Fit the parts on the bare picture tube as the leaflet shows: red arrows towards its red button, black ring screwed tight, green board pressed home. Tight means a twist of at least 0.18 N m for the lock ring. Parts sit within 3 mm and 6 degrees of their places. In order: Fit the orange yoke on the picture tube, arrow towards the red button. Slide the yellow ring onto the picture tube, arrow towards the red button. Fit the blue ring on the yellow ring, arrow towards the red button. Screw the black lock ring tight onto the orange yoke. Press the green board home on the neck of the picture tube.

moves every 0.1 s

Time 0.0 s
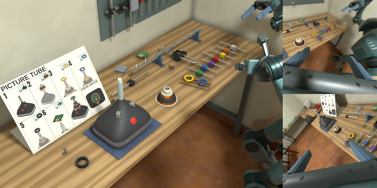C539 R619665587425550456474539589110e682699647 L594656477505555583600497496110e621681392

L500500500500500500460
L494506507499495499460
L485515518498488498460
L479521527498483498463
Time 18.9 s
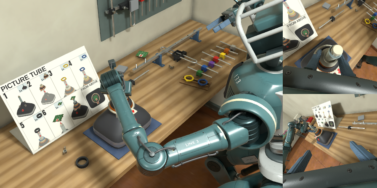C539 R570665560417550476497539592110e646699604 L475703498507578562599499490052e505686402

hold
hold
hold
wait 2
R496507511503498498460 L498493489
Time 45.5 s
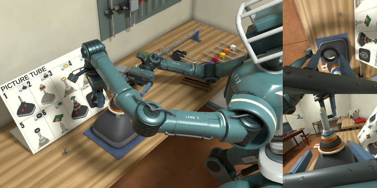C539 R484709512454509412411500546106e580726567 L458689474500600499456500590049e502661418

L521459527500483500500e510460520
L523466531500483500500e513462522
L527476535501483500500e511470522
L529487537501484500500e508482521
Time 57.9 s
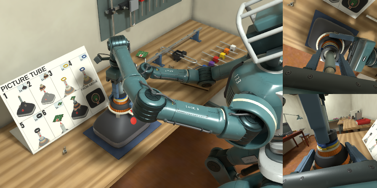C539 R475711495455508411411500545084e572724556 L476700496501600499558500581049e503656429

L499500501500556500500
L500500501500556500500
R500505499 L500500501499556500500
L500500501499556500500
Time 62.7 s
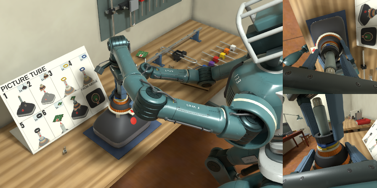C539 R475711495455508411411500545084e572724556 L476701497501600499452501588060e503654428

L499500500501445500500
L499501500500446500500
L500501500500449500500
L500500500500467500500
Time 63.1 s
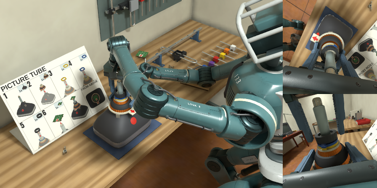C539 R475711495455508411411500545084e572724556 L476701497501600500405501532060e504652428

hold
L499501500500498500500
L499501500500500500486
hold
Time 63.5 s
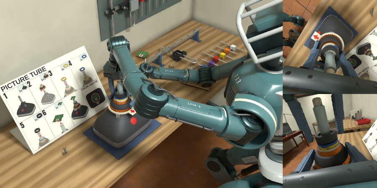C539 R475711495455508411411500545084e572724556 L476701496501600500404501527054e504652428

hold
hold
L500500500500504500500
L500500500500523500500
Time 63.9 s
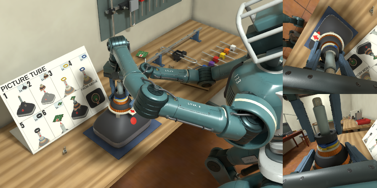C539 R475711495455508411411500545084e572724556 L476701496501600500406501533049e504652428

L500500500500543500500
L500500500500553499500
L500500500500555499500
L500500500499555500500
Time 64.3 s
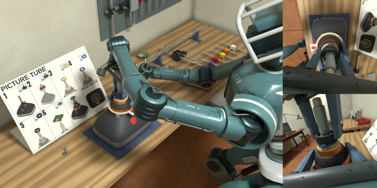C539 R475711495455508411411500545084e572724556 L476701496501600500453501588049e503655428

L500500500499556500500e499502502
L500500500499556499500
L500500500499556499500
L500500500499555499500
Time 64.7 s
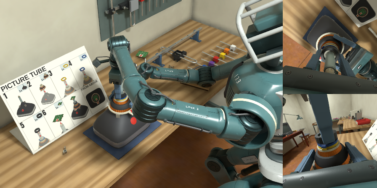C539 R475711495455508411411500545084e572724556 L476701496501600499532501595049e503656428

R499505500501500499497 L500500500499555499500
L500500500499555500500
L499500501499556500500
L500500501499556499500
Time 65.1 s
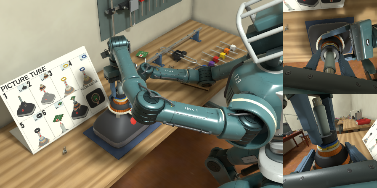C539 R475711495455508411411500545084e572724556 L476701496500600498591500542049e502658429

L500500501500556500500e500501499
L500500501500555500500
L500500501500555499500
L500500501500556499500
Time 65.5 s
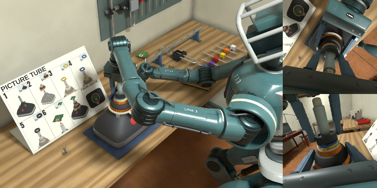C539 R475711495455508411411500545084e572724556 L475701496499600499593500465049e502660429

L500500501500556499500
L500500501499556499500
L500500501499555499500
L500500501500555499500
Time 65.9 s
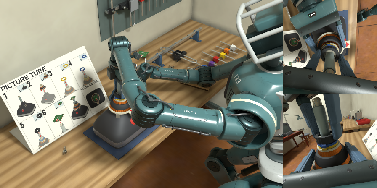C539 R475711495455508411411500545084e572724556 L475701496499600500538500408049e501661428

L500500501500555499500
L500500501499555499500e500500501
L500500501499555499500
L500500501499556499500
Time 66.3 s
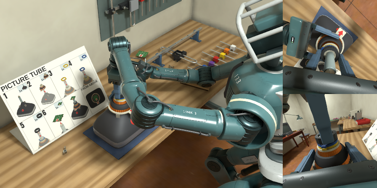C539 R475711495455508411411500545084e572724556 L475701496500600501460501408049e501662428

L500500500499552500500
L500500500500533500500
L500500500500512500500
hold
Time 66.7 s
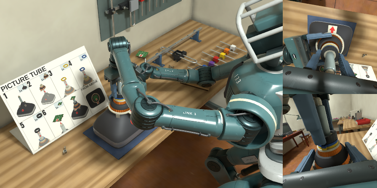C539 R475711495455508411411500545084e572724556 L475701496500600501428501431049e501663428

hold
L500500501499500500511
hold
L500500500500500500500
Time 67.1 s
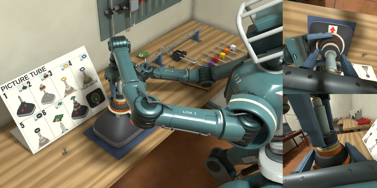C539 R475711495455508411411500545084e572724556 L476701497500600500428500431060e501663429

hold
L499501499500488500500
L499501500500467500500
L499501500500451500500
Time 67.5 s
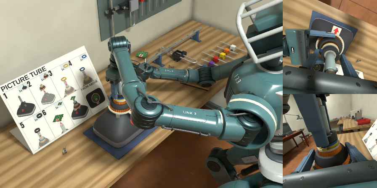C539 R475711495455508411411500545084e572724556 L476701497500600500452500412060e501663428

L500500500501446500500
L500500500501444500500e501494499
L499501500501444500500
L499501500500444500500
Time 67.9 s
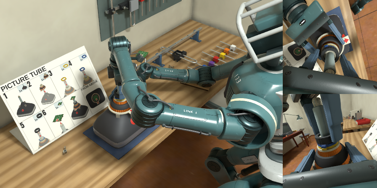C539 R475711495455508411411500545084e572724556 L476701497499600500531500405060e501661428

L499501500500445500500
L500500500500445501500
L500500499501445501500
L500500500501445500500
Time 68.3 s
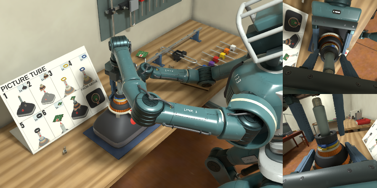C539 R475711495455508411411500545084e572724556 L476701496499600499590500456060e501660428

L499501499501445500500e501494501
L499501500500444500500
L499500500500445500500
L500500500500446500500
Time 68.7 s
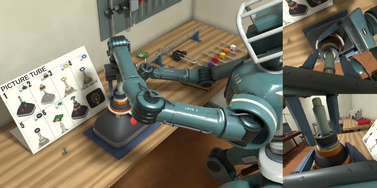C539 R475711495455508411411500545084e572724556 L476701496501600498594500534060e502659429

L500501500501444501500
L500501500501444501500
L499500500500445500500
L499500500500445500500e502493500
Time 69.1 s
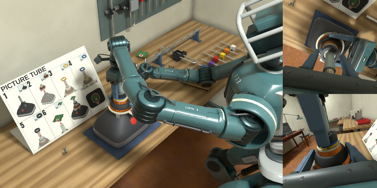C539 R475711495455508411411500545084e572724556 L476701496501600499540501592060e502658429

L500500500500445500500
L500501500501445500500
L499501500500445501500
L499500500500445501500
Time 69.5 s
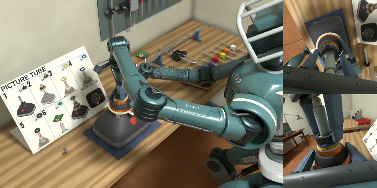C539 R475711495455508411411500545084e572724556 L476701496501600499462501592060e503655428

L500500500501446500500
L500501500501445500500e502494499
L499501500500444500500
L499500500500457500500
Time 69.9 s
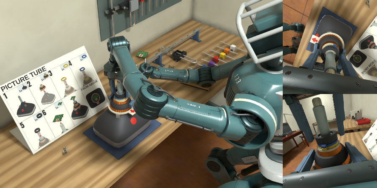C539 R475711495455508411411500545084e572724556 L476701497501600500407501538060e504653428

L499500500500479500500
L500500500500494500500
hold
L499501500500500500497
